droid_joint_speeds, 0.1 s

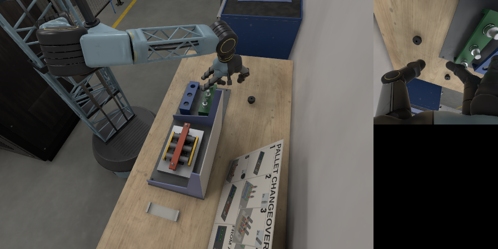R joints 23 69 73 93 118 -57 27, 748 317 154, 2 30 -95, -83 -52 -18, 50, tips 0 -38 175, 30 125 157, 0 35 178, -30 125 157. Torso joints 559. Camera 1067 -304 849, -41 38 -83, 79 61 -11

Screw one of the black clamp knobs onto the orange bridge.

[-0.45, -0.11, -0.38, -0.42, 0.23, -0.07, 1.47, 0.67, 0.000, 0.000, 0.000, 0.000, 0.000, 0.000, 0.000, 0.000, 0.000, 0.000, 0.000, 0.000, 0.000]
